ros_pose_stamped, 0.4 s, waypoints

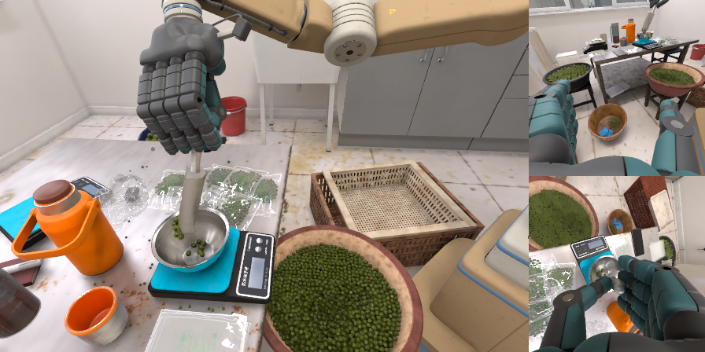R 670 -495 889, 28 46 -84, 77 41 49, 8, tips 0 -22 179, 43 12 183, 14 12 183, -14 12 183, -43 12 183. L 625 355 680, 42 -86 -28, -91 -42 -8, 156, tips 0 97 180, 43 -93 183, 14 -93 183, -14 -93 183, -43 -93 183. Camera 788 -114 1096, -43 -66 -61, -81 58 -6
right_pose: {position: {x: 0.6703, y: -0.4955, z: 0.8887}, orientation: {x: 0.464, y: 0.840, z: 0.282, w: 0.012}}
right_gripper: {position: 0.0082}
right_thumb: {thumb_x: 0.0000, thumb_y: -0.0217, thumb_z: 0.1788}
right_index: {index_x: 0.0427, index_y: 0.0123, index_z: 0.1825}
right_middle: {middle_x: 0.0142, middle_y: 0.0124, middle_z: 0.1826}
right_ring: {ring_x: -0.0142, ring_y: 0.0123, ring_z: 0.1825}
right_little: {little_x: -0.0427, little_y: 0.0122, little_z: 0.1825}
left_pose: {position: {x: 0.6254, y: 0.3545, z: 0.6800}, orientation: {x: 0.662, y: -0.451, z: 0.519, w: 0.297}}
left_gripper: {position: 0.1564}
left_thumb: {thumb_x: 0.0000, thumb_y: 0.0966, thumb_z: 0.1802}
left_index: {index_x: 0.0427, index_y: -0.0934, index_z: 0.1834}
left_middle: {middle_x: 0.0142, middle_y: -0.0934, middle_z: 0.1834}
left_ring: {ring_x: -0.0142, ring_y: -0.0934, ring_z: 0.1834}
left_little: {little_x: -0.0427, little_y: -0.0934, little_z: 0.1834}

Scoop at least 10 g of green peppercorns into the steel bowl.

right_pose: {position: {x: 0.6734, y: -0.4958, z: 0.8903}, orientation: {x: 0.472, y: 0.835, z: 0.281, w: 0.009}}
right_gripper: {position: 0.0002}
right_thumb: {thumb_x: 0.0000, thumb_y: 0.0003, thumb_z: 0.1698}
right_index: {index_x: 0.0427, index_y: 0.0033, index_z: 0.1787}
right_middle: {middle_x: 0.0142, middle_y: 0.0043, middle_z: 0.1795}
right_ring: {ring_x: -0.0142, ring_y: 0.0004, ring_z: 0.1767}
right_little: {little_x: -0.0427, little_y: 0.0033, little_z: 0.1787}
left_pose: {position: {x: 0.6254, y: 0.3545, z: 0.6800}, orientation: {x: 0.662, y: -0.451, z: 0.520, w: 0.297}}
